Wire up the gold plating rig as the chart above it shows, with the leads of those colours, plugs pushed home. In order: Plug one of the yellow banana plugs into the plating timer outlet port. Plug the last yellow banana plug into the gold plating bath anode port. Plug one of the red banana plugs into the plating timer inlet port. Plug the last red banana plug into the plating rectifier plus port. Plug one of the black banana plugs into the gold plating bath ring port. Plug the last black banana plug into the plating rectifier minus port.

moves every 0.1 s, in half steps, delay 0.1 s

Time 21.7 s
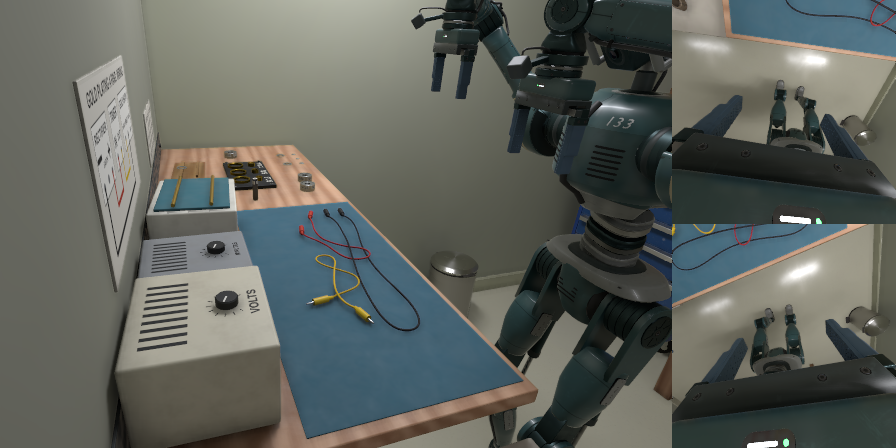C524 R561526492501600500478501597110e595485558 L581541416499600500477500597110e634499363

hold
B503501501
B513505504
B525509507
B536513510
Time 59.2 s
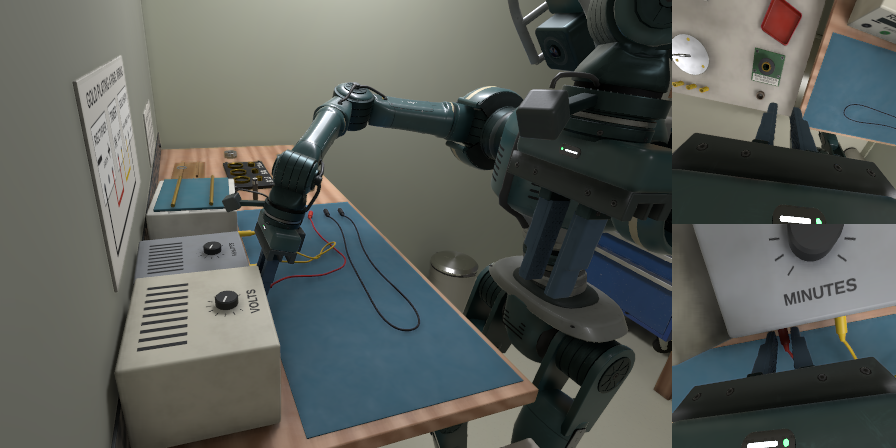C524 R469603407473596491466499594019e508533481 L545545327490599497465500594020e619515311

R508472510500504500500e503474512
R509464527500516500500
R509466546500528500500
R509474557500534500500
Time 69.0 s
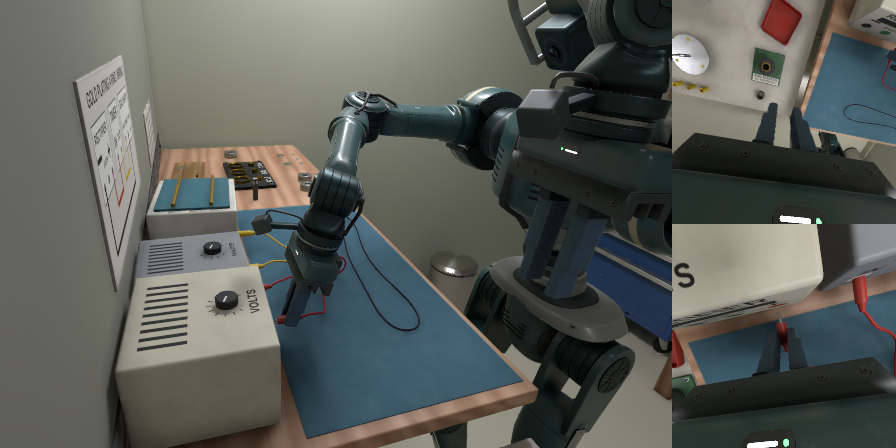C524 R484603385472596491470500596011e513535462 L545545327490599497465500594020e619515311

R487500495
R485500495
R480498493501500502500
R475496491500500504500
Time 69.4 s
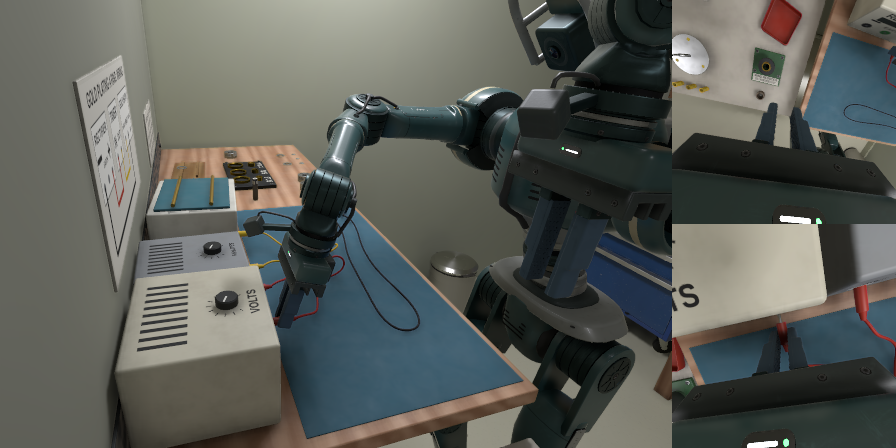C524 R480603384472596492470499595011e514536460 L545545327490599497465500594020e619515311

R477498492
R477498492498500505500
R480498493
hold
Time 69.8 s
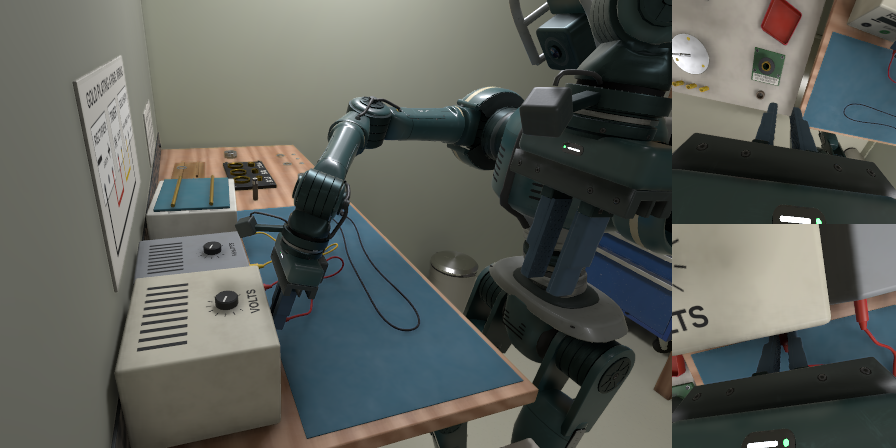C524 R479603383472596493470499596011e515537458 L546544327490599497465500594020e619515311

hold
hold
R488498497497500503500
R493498499499500503500
R497500499501500502500
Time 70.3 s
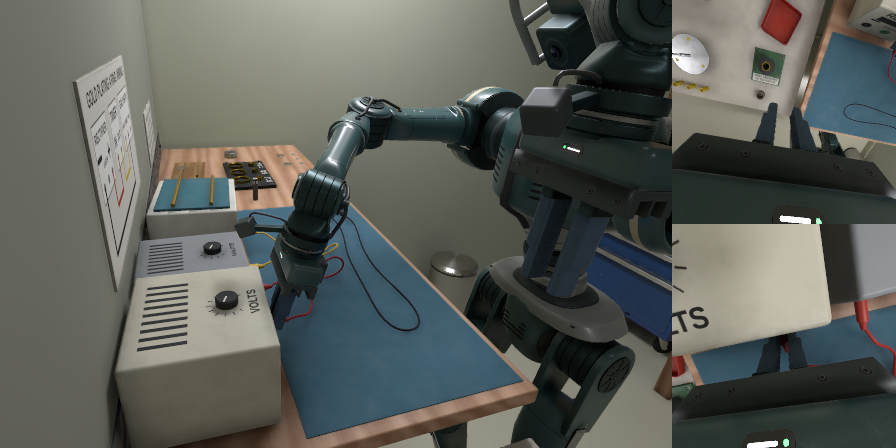C524 R479603383472596492471499596011e514537458 L545544327490599497465500594020e619515311

R502500499
hold
R502500499500500500510
R503500501499500498508
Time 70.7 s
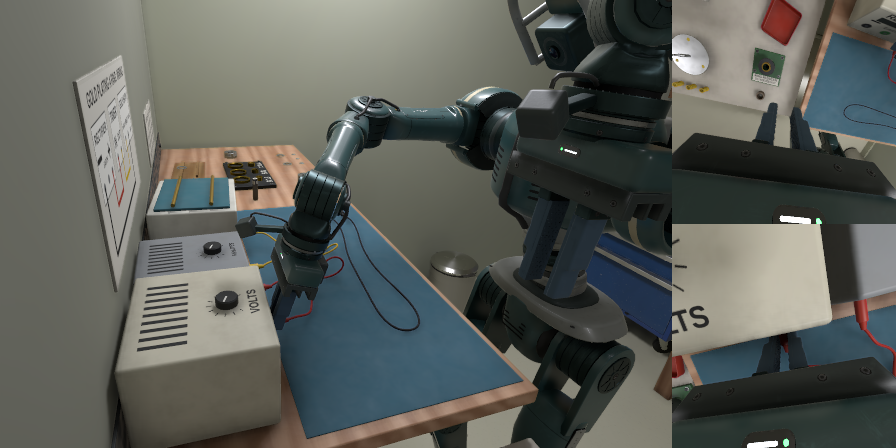C524 R479603383471595493471498596012e514537458 L545545327490599497465500594020e619515311

hold
R500500500
R502498499
R506484504
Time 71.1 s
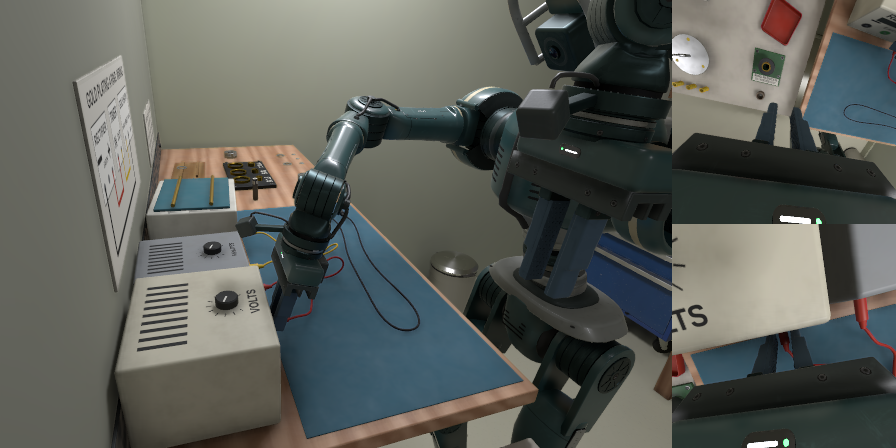C524 R479603383472596493471499596019e514537459 L545545327490599497465500594020e619515311

R510470513500504500500
R510462539500516500500
R510462570500526500500
R512472590500532500500e482458577
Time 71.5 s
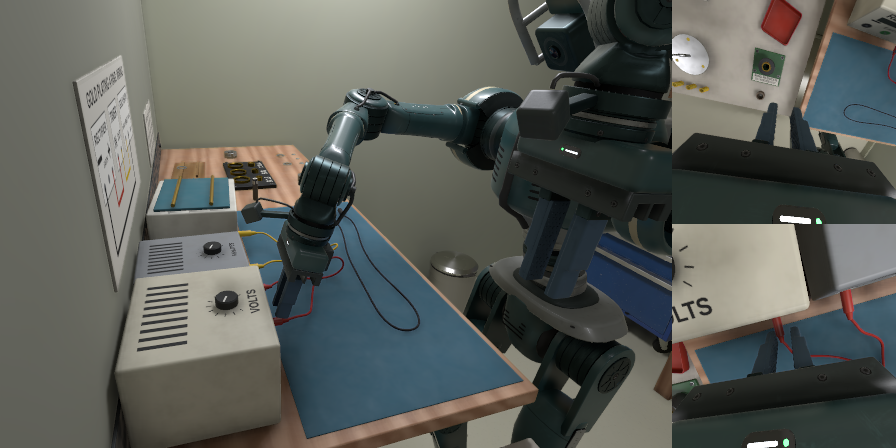C524 R481596389471596495478499598019e512530467 L545545327490599497465500594020e619515311

R512484601500536500500
R513492603500538500500
R514496605500538500500
R513498607500536500500
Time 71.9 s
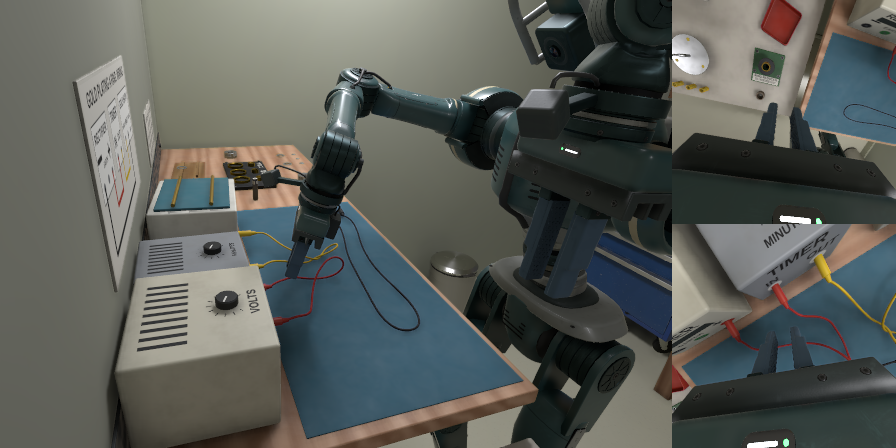C524 R484593411470595502505499600019e509524486 L545545327490599497465500594020e619515311

R513502607501536497500
R513502607501538497500
R515502607502538499500
R514500605500536500500e517492582
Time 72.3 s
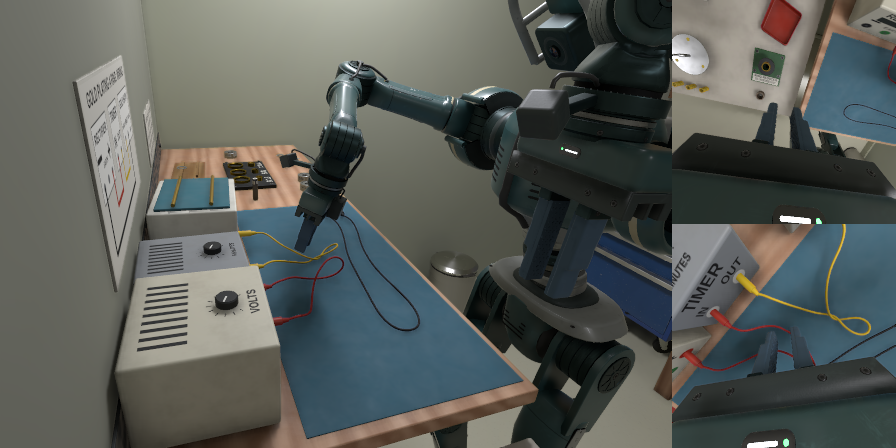C524 R487592435472596510533499594019e510523504 L545545327490599497465500594020e619515311

R514500605500536500500e522494584
R514500605500536500500e526502582
R513502607500536500500e532508586
R512500606500536500500e538510584
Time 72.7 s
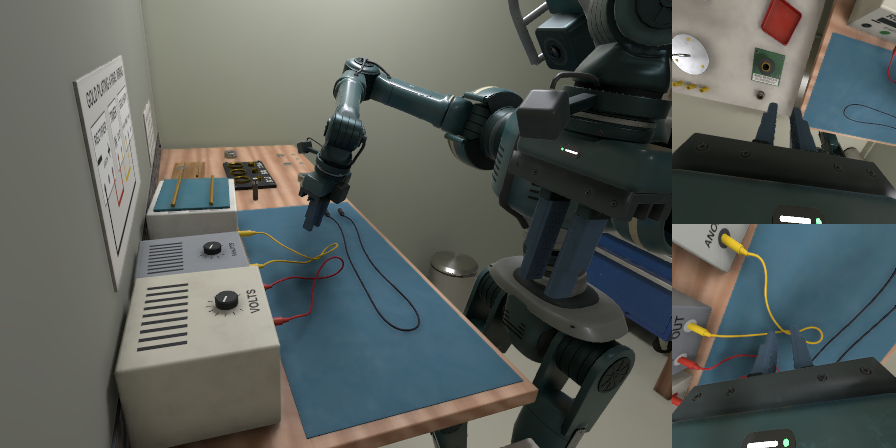C524 R490592458476596517557500582019e516523524 L545545327490599497465500594020e619515311

R514500605502536499500e540516581
R514500605502536499500e547520580
R514502605500536500500e555522579
R514502605500536500500e559528573
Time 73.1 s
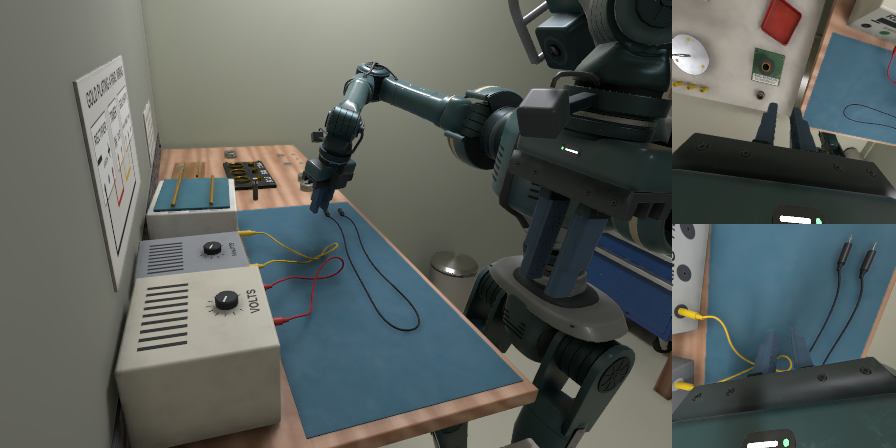C524 R494592485482596523580500560019e527527542 L545545327490599497465500594020e619515311

R514504605500536500500e564532569
R513508603500536500500
R513516599500536500500
R509532579502530499500
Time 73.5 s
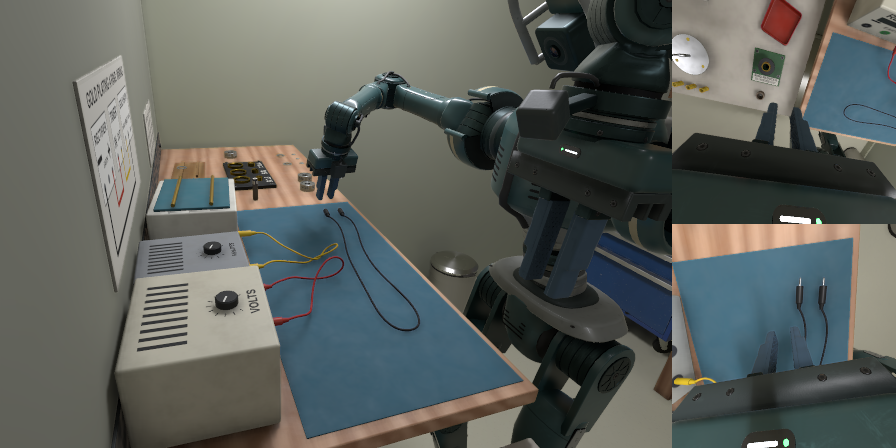C524 R497594505488596526592501539019e542535556 L545545327490599497465500594020e619515311

R505548554502524499500
R503548527500516500500
R502536510500508500500
R499520503
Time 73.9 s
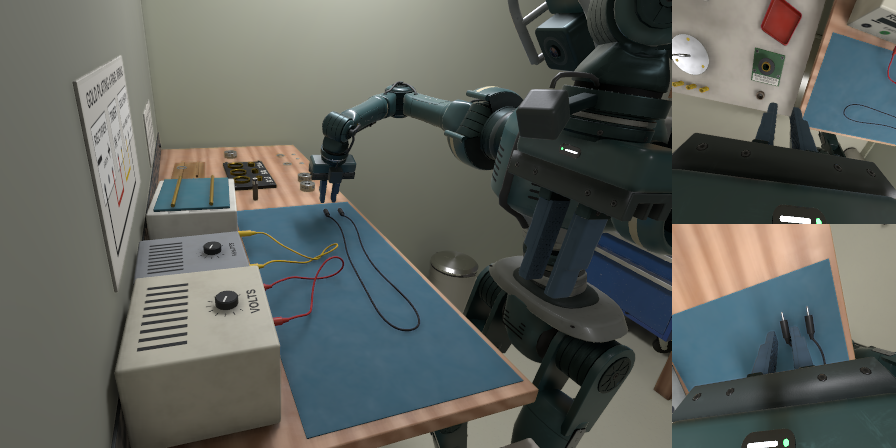C524 R498604515493596528597500524019e546539559 L545545327490599497465500594020e619515311

hold
hold
hold
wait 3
R501508497
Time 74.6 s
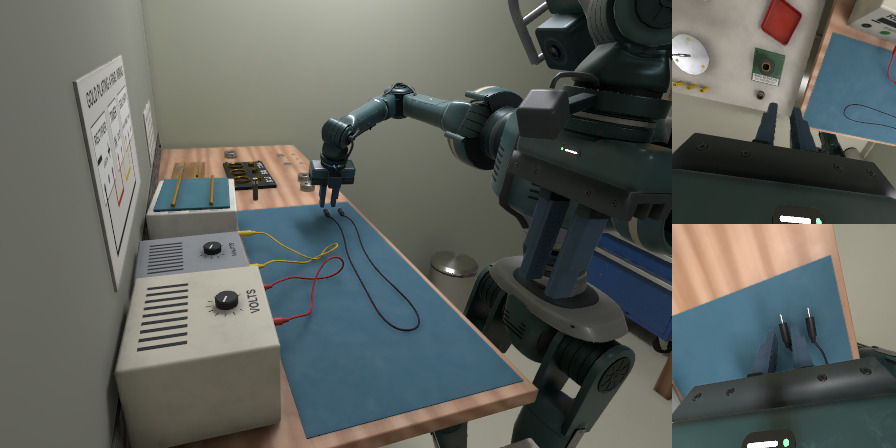C524 R498605515493596528597500524019e546539559 L545545327490599497465500594020e619515311

R500518496
R500522496
R499522498
R500520500
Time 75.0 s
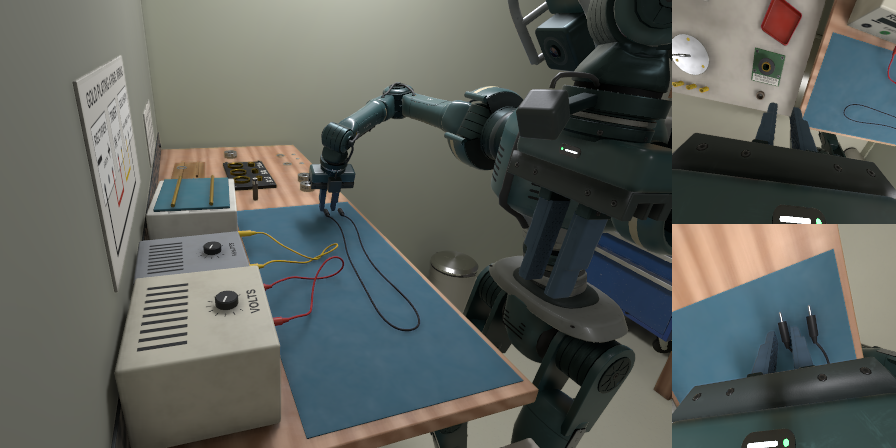C524 R498608514493596529597500524019e544539558 L545545327490599497465500594020e619515311

R500516500
R500508500
hold
R500500500500500500480
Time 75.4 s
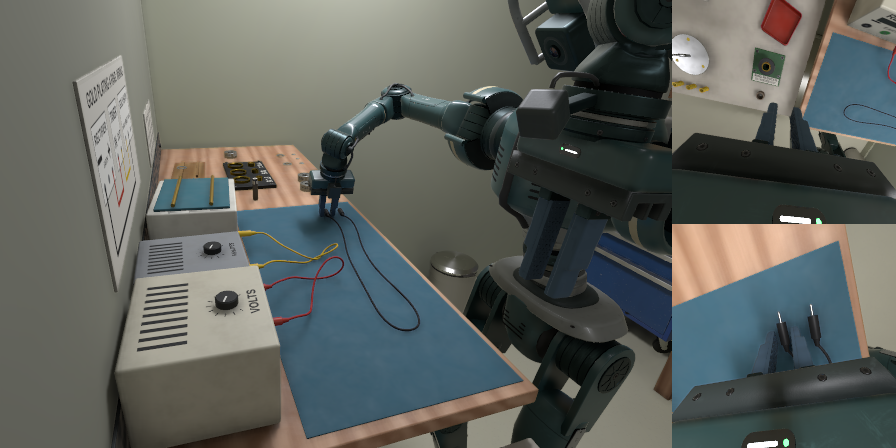C524 R498611514493596529597500524019e544540558 L545545327490599497465500594020e619515311

hold
hold
hold
hold
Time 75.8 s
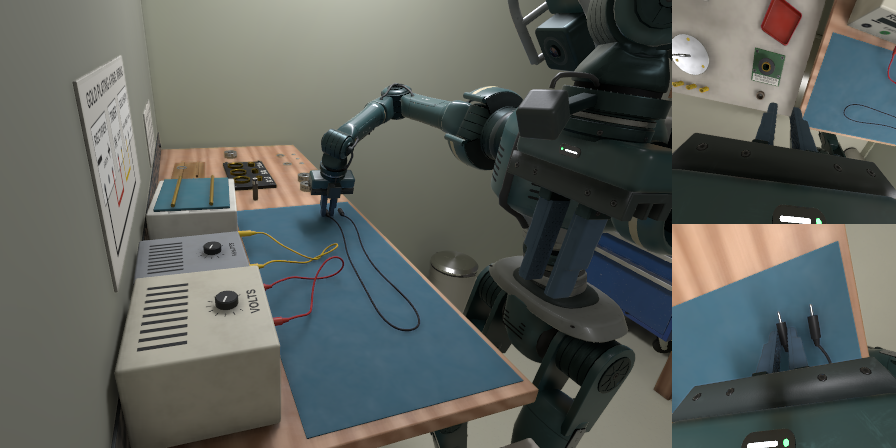C524 R498611514493596529597500524011e544540558 L545545327490599497465500594020e619515311

hold
R499484498500498500500
R497468497500494500500
R492458492500484500500
R488456488500472500500
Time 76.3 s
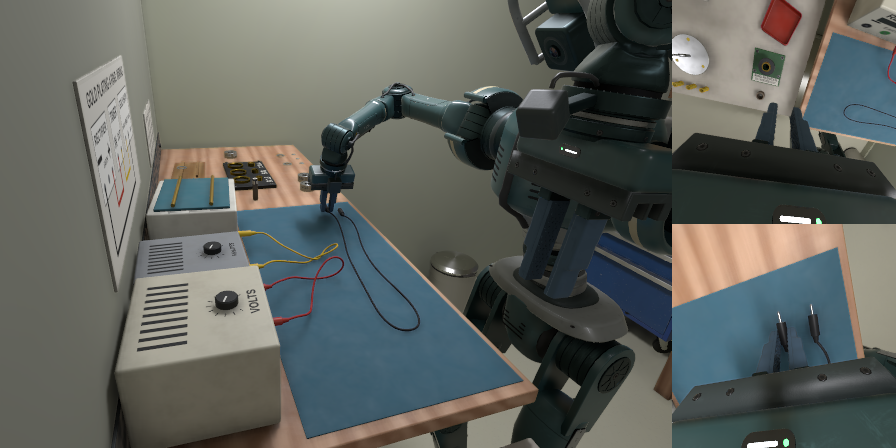C524 R497605514491596528596500530011e545539558 L545545327490599497465500594020e619515311

R484456483500466500500
R481456480500464500500
R479460476502464499500
R477466475503464501500
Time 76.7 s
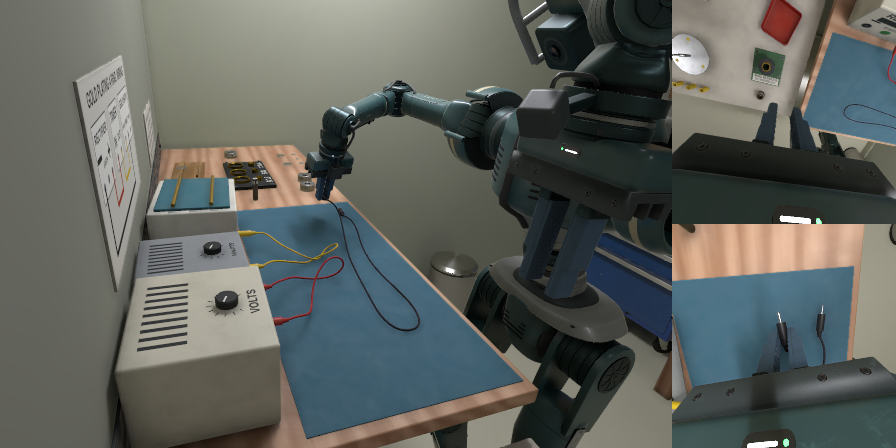C524 R493596509484596525584500554011e543537558 L545545327490599497465500594020e619515311

R473474472501462502500
R472478469500462500500
R470484465500464500500
R467490464500464500500
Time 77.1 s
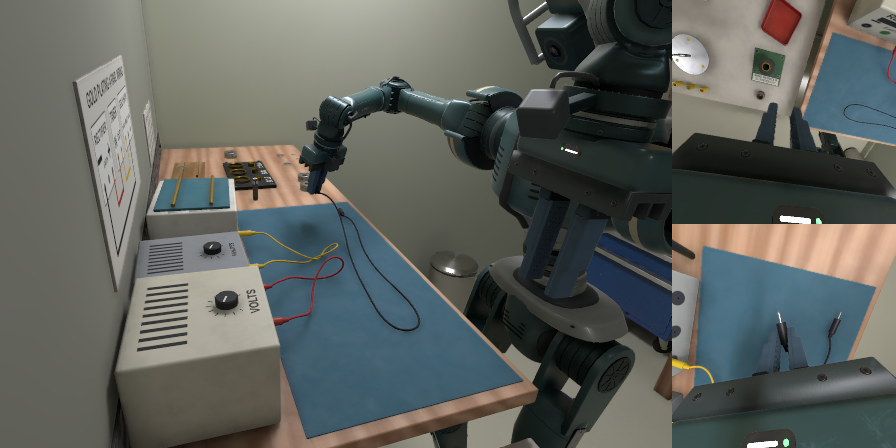C524 R487591502477595519565500576011e539535555 L545545327490599497465500594020e619515311

R465496463500464500500
R464498461500464500500
R463498459500464500500
R463500459500464500500
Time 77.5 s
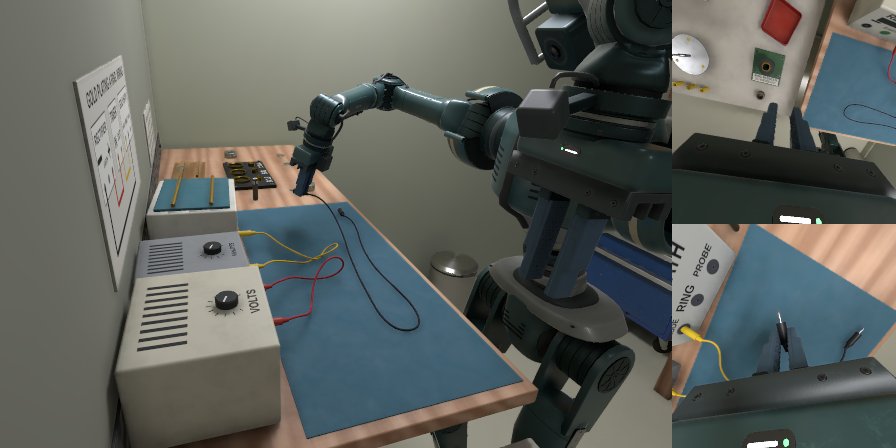C524 R479590494473596513542500591011e534532550 L545545327490599497465500594020e619515311

R463502459500464500500e477486477
R464504461498462501500e479486476
R467506462499462503500
R467512464500464500500
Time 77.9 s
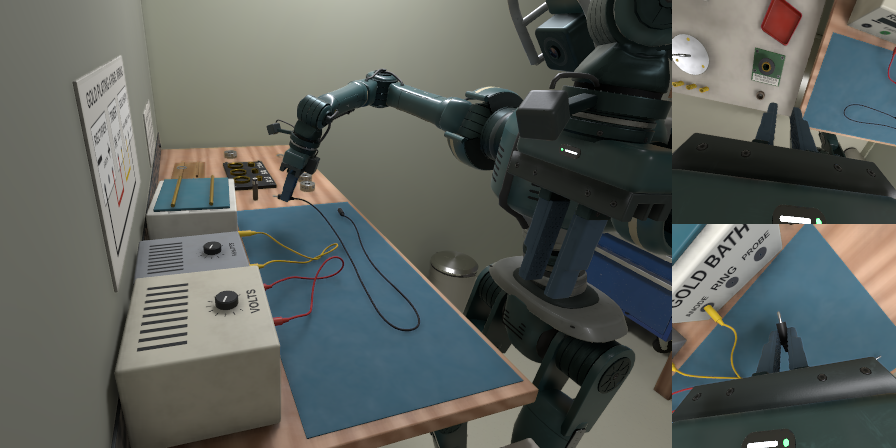C524 R470592484471596503511500599011e529530544 L545545327490599497465500594020e619515311

R469522467500464500500
R470530469500464500500
R467538473500466500500
R461542475500470500500
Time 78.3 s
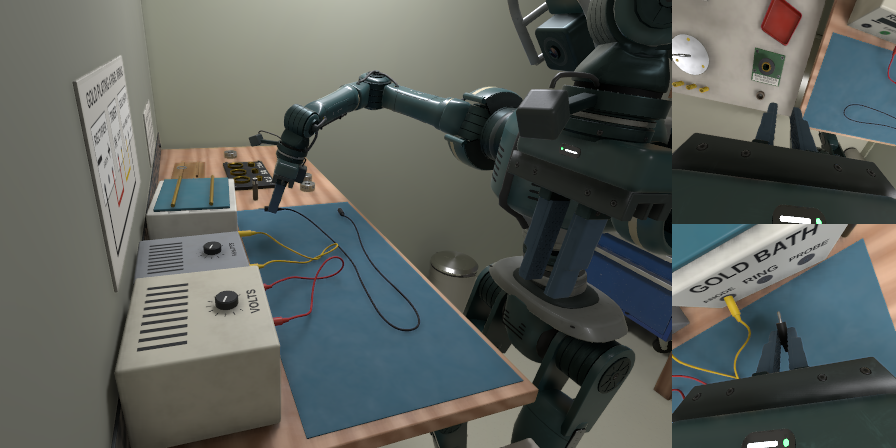C524 R463598478471596496487500599011e524531539 L545545327490599497465500594020e619515311

R464534482501478502500
R472522490501488502500
R485510495
R495502498500498500500
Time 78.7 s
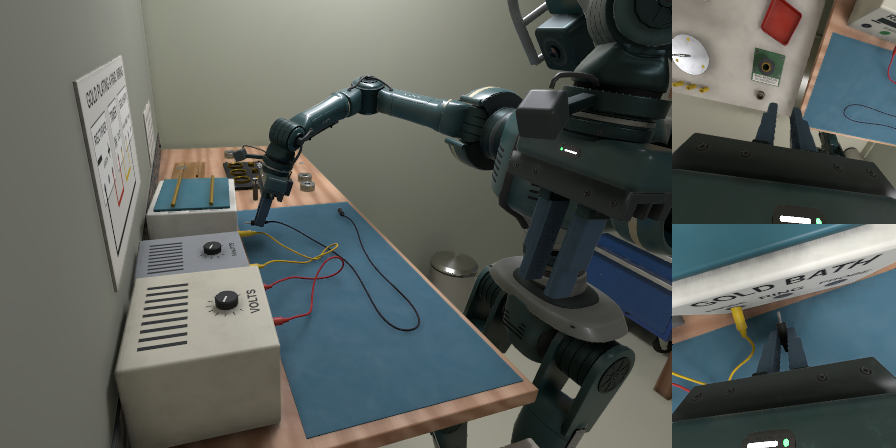C524 R457603475471596493476500597011e520533535 L545545327490599497465500594020e619515311

hold
hold
R501500502
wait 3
R492498508
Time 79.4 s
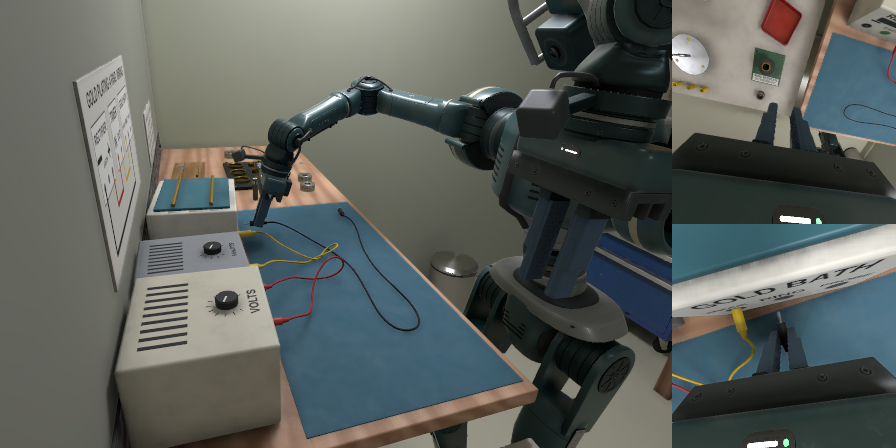C524 R457603475471596493476500597011e520534535 L545545327490599497465500594020e619515311

R487498514498500501500
R485498511
R486498504
R486500497
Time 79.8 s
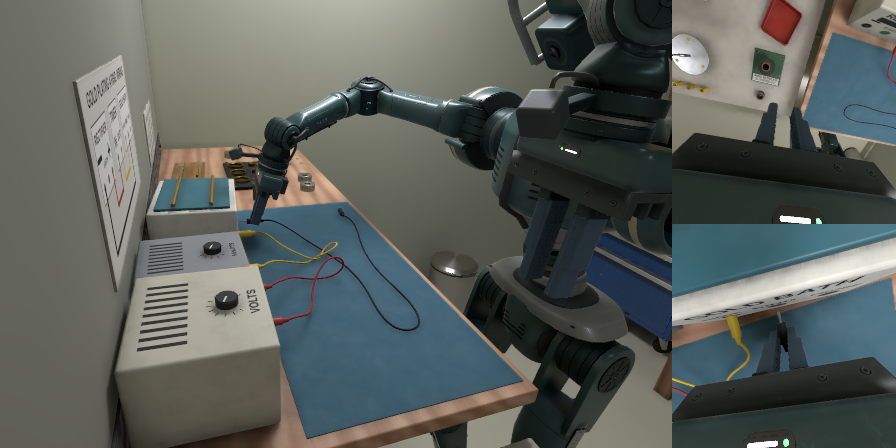C524 R454603477471595492476500597011e520534535 L545545327490599497465500594020e619515311

R485500495
R480500493
R473498492
R473498492499500503500
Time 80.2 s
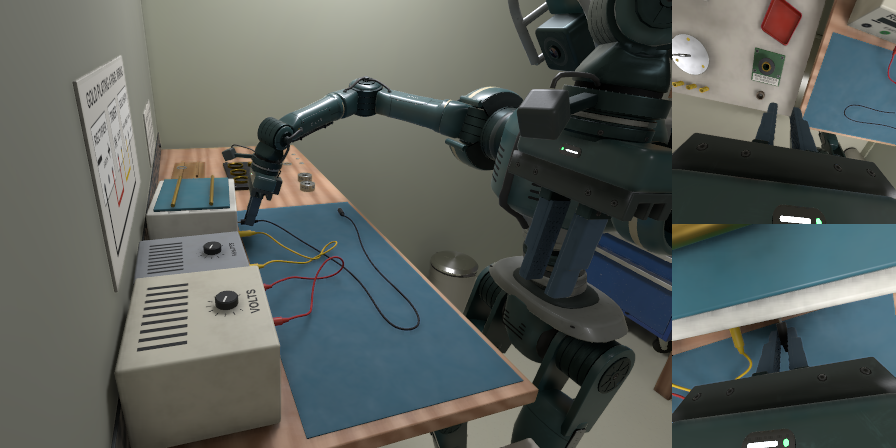C524 R450603476472596493476500597011e518534532 L545545327490599497465500594020e619515311

R475498493498500505500
R481496495
hold
R481496495
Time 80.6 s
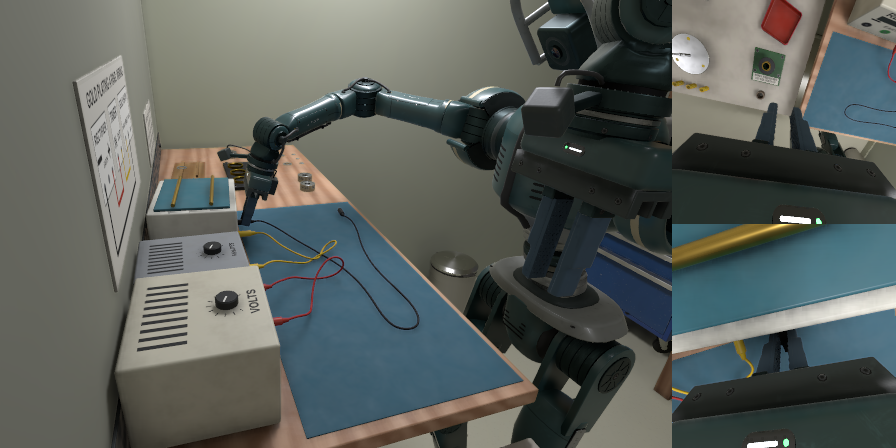C524 R449603476472596493476500597012e517535530 L546544327490599497466500594020e619515311

hold
hold
R488498497498500505500
R495498498499500503500
R497498499
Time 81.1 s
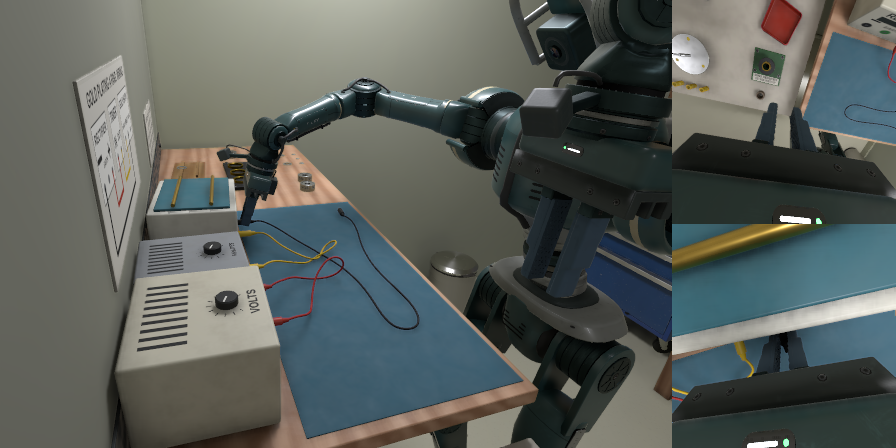C524 R449603476473596493476501597011e517534531 L545544327490599497465500594020e619515311

R502500499498500501500
hold
R502500499500500500510
R502500499500500500508
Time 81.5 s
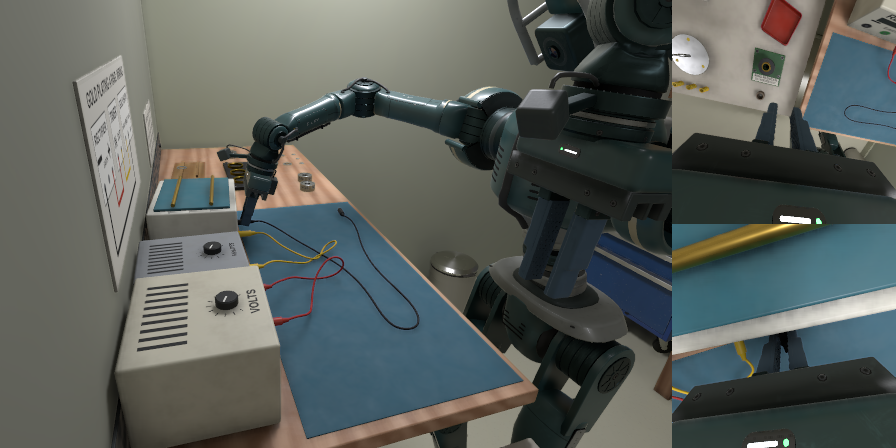C524 R449603476472596492476501597015e518535531 L545545327490599497465500594020e619515311

hold
R501500502
R503498501
R506484504500502500500
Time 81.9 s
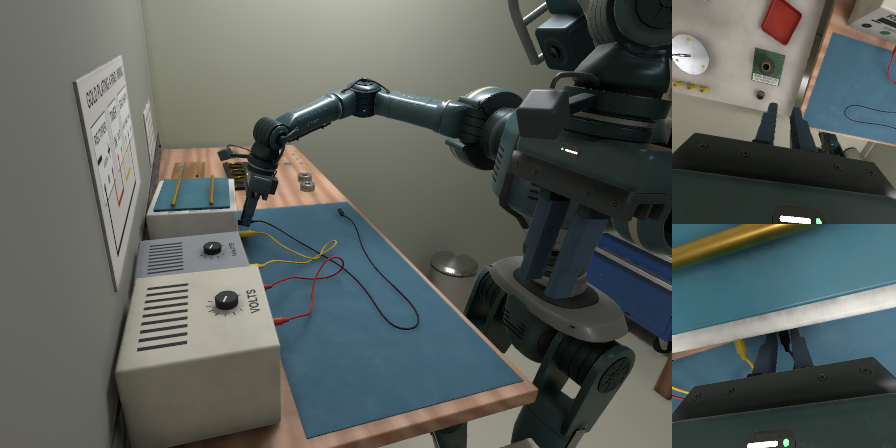C524 R450603476472596492476501597019e518534531 L545545327490599497465500594020e619515311

R513470505500504500500e509484511
R523466514501516502500e514478518
R532470524501528502500
R538474529499534503500
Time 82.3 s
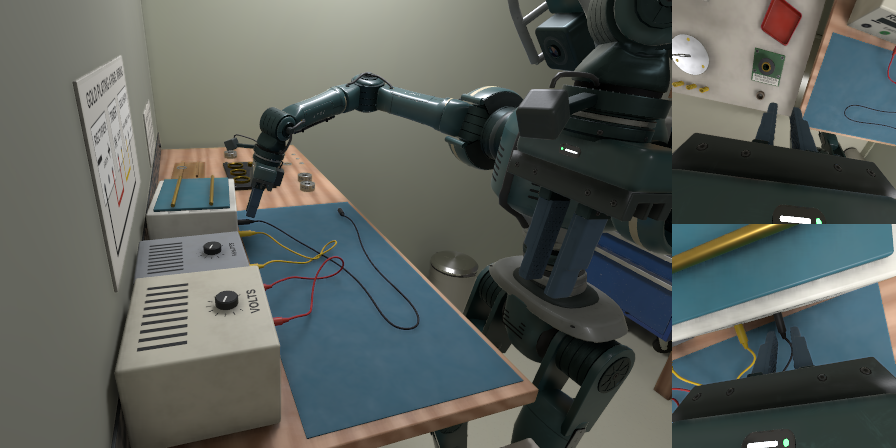C524 R455596479470595496488501599019e521531536 L545545327490599497465500594020e619515311

R544482533499536503500
R547488534500536504500
R547492534502536504500
R548496536501536502500
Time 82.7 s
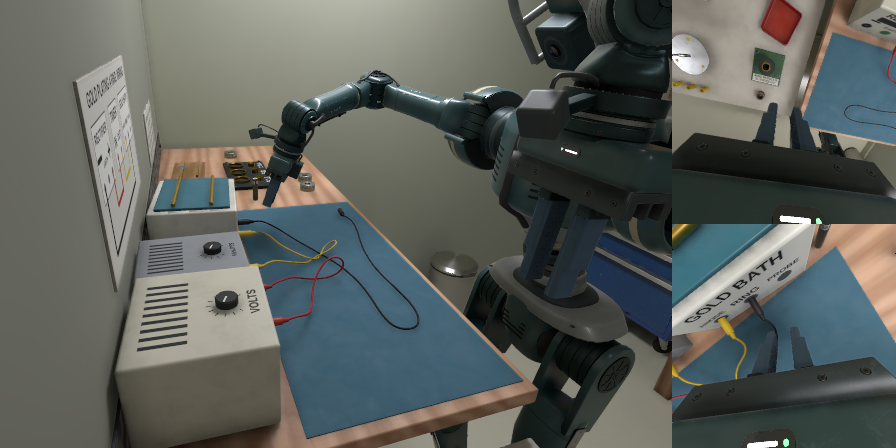C524 R465593487467594504515501599019e528531543 L545545327490599497465500594020e619515311

R548500536501536502500
R550500536502538504500
R550500537502538504500
R550500537501536502500
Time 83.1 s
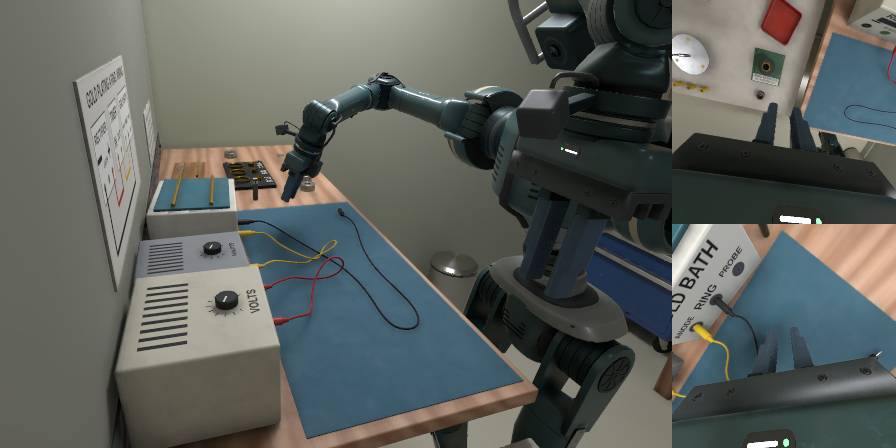C524 R476593495467593514542501591019e534533550 L545545327490599497465500594020e619515311

R550500536501536502500
R548500536503536503500
R548502536503536503500
R550502536503536501500
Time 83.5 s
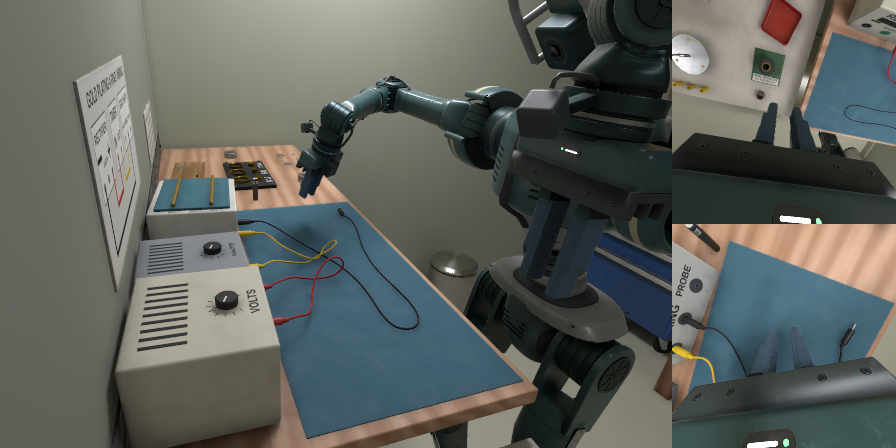C524 R487593503471592525566501575019e539535555 L545545327490599497465500594020e619515311

R550502537503536501500
R550504536503538501500
R550506536503538501500
R547510534503536501500
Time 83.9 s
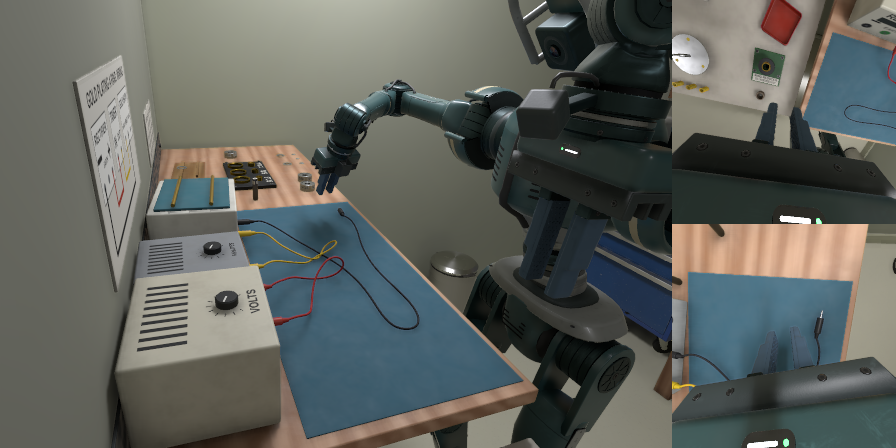C524 R499593512479591535586501551019e545538559 L545545327490599497465500594020e619515311

R544518533504536500500
R538532529504534500500
R531544522503530501500
R518546512502522499500
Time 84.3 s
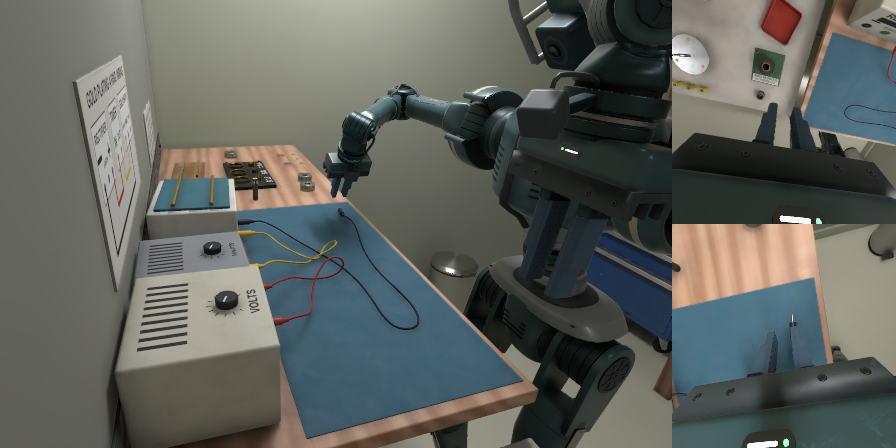C524 R507600517486590541595500531019e548541561 L545545327490599497465500594020e619515311

R506536504502512499500
R500520500
R500506500
hold
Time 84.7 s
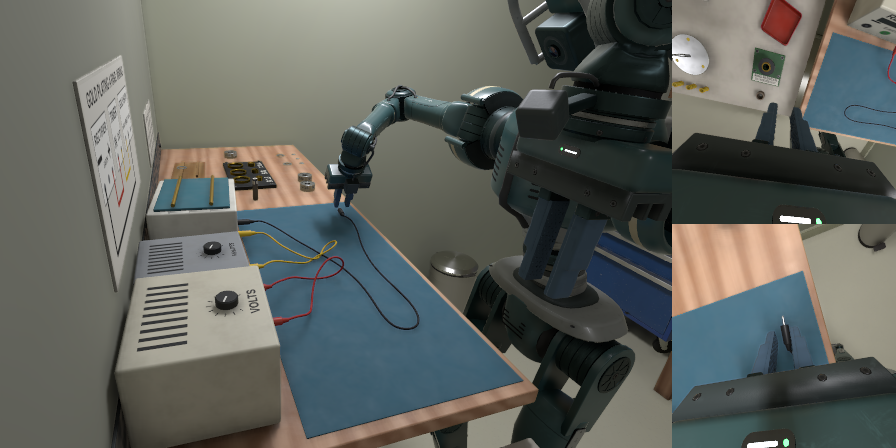C524 R508605518489590542597500525019e547541560 L545545327490599497465500594020e619515311

hold
hold
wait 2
R501512497500502500500
R503524497500504500500
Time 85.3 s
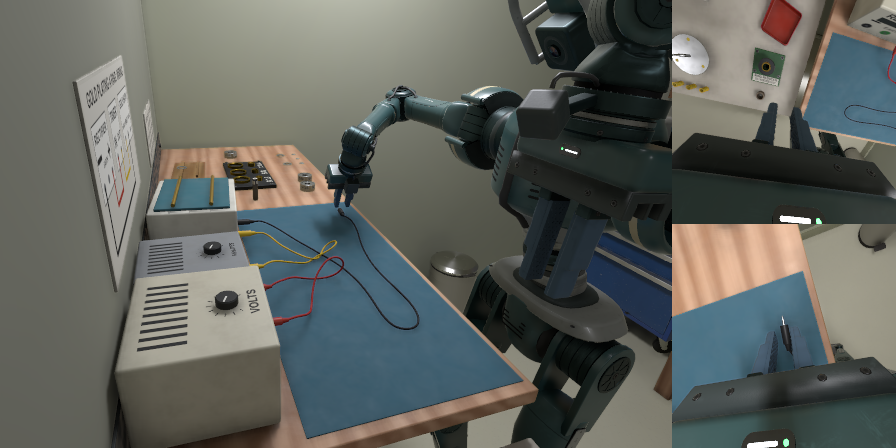C524 R508606518489590542597500525019e547541560 L545545327490599497465500594020e619515311

R501528497
R499524498e494496496
R500514500e495494498 Le500500500
hold
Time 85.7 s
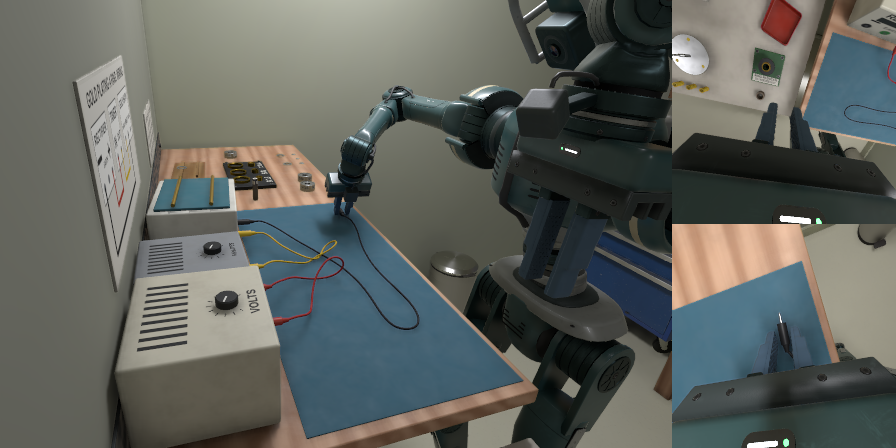C524 R508611517490590543597500524020e545541559 L545545327490599497465500594020e619514311

hold
R500502500500500500480
hold
hold
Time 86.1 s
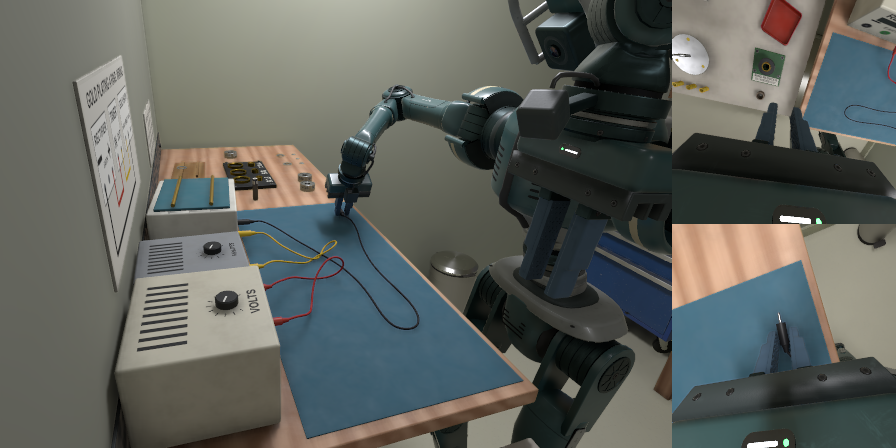C524 R508611517490590543597500524012e545541559 L545545327490599497465500594020e619515311

hold
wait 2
R499484498
R498464494498496501500
R497440477499488503500
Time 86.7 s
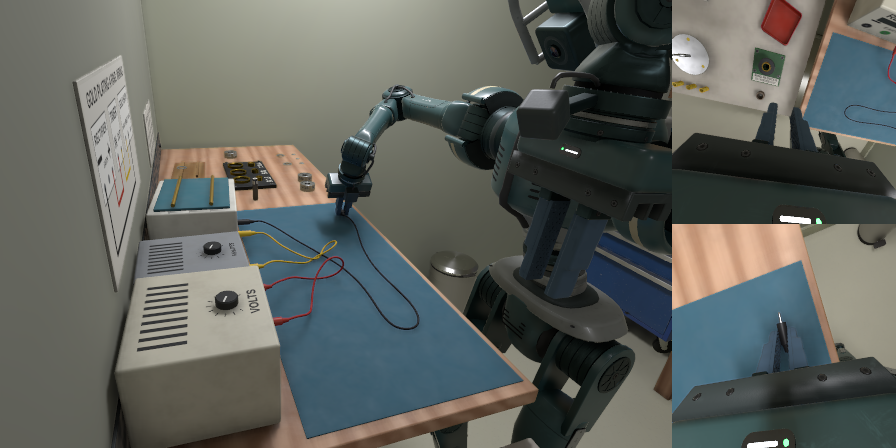C524 R508608517489590542597500524012e546540559 L545545327490599497465500594020e619515311

R498424460500478504500
R495422441500472504500
R491430426500470504500
R486454410499470503500e437452448
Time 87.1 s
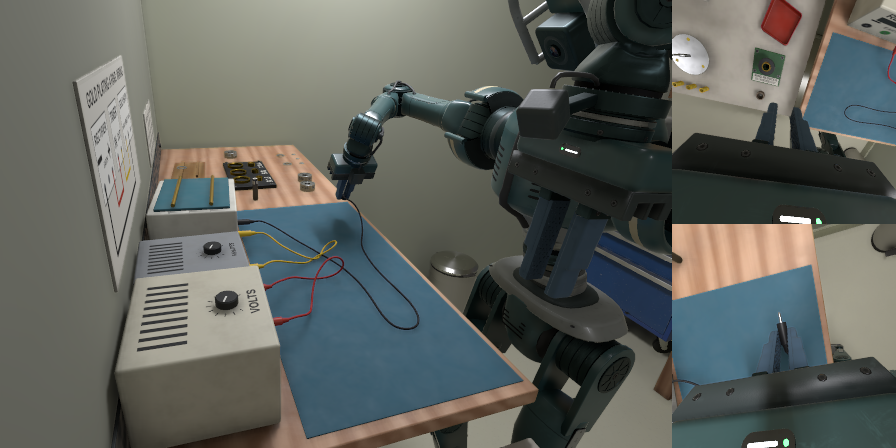C524 R507592506479590539591504541012e540535555 L545545327490599497465500594020e619515311

R484480400497470503500e432452435
R486494395498470505500e431458425
R492500393497470503500e435466419
R494500392497472503500e441474416
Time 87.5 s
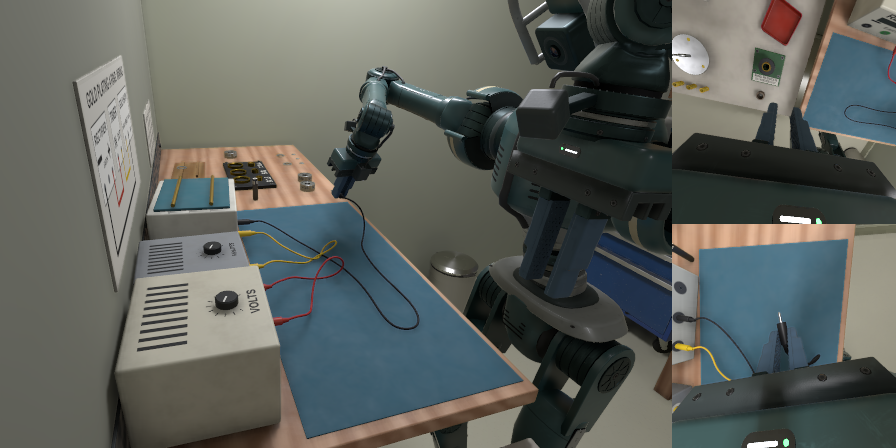C524 R504588481467589531577507563012e524526538 L545545327490599497465500594020e619515311

R496500393495472504500e450480417
R498500392494472502500e458482416
R498498392494472502500e465484413
R498498392497472503500
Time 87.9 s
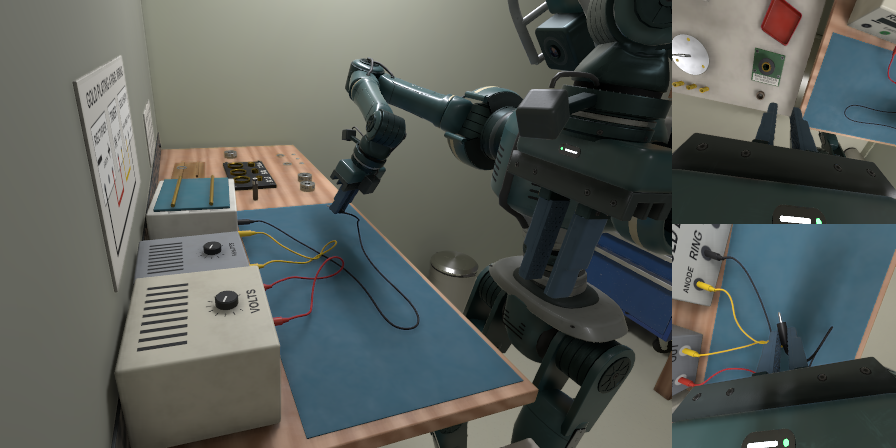C524 R503588457460589520562511577012e514521519 L545545327490599497465500594020e619515311

R498500392497472503500
R498500392494472502500
R499498394494470502500
R499498394494470502500
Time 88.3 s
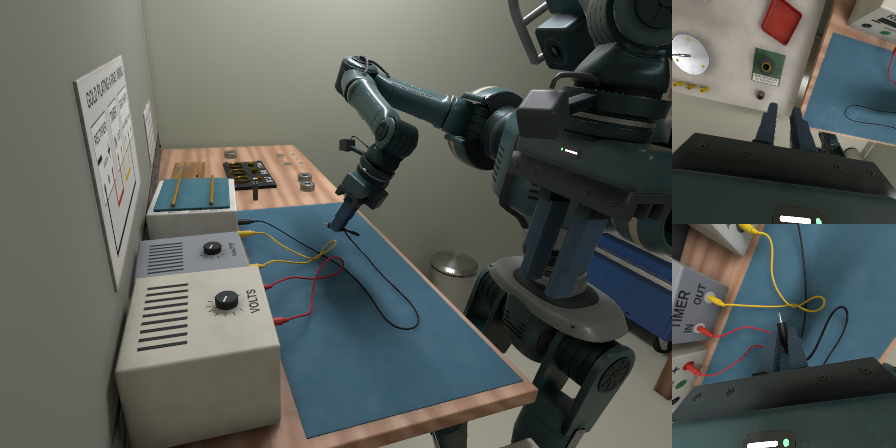C524 R503588436456589510547513587012e510521500 L545545327490599497465500594020e619515311

R498498392494472502500
R498498392494472502500e501500426
R499500394496472502500
R499498394496472502500
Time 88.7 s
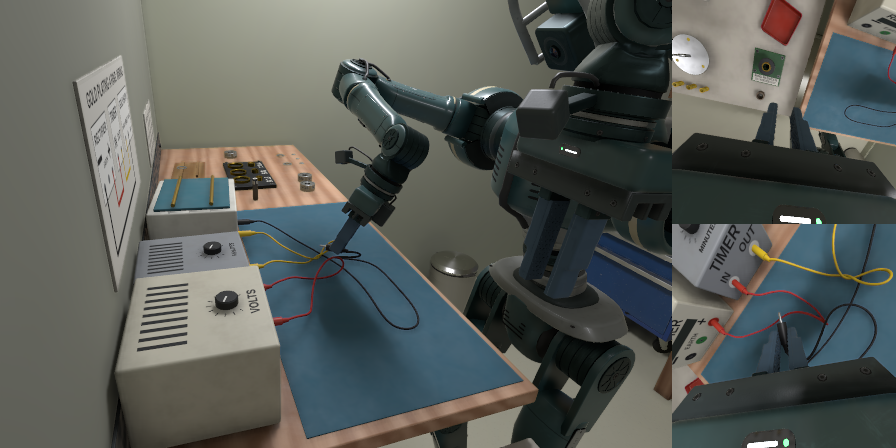C524 R502587409454589496524517596012e510522483 L545545327490599497465500594020e619515311

R498498392494472500500
R498498392494472500500
R498500392494470502500
R498502392494470500500
